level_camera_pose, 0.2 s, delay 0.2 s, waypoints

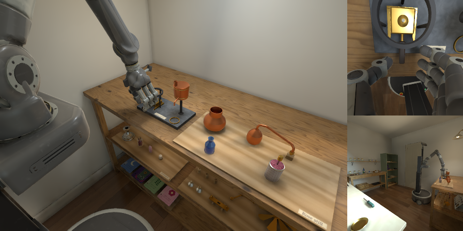R -153 494 770, 14 99 3, 75 -9 -65, 53, tips 0 -38 176, 30 37 179, 0 37 179, -30 37 178. Camera 572, -1 60 80, 100 1 0
R462624442514599503575491435053t500500500i500500500m500500500r500500500

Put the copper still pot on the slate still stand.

R466614423515599503576491436125t500462499i500537499m500536499r500537499
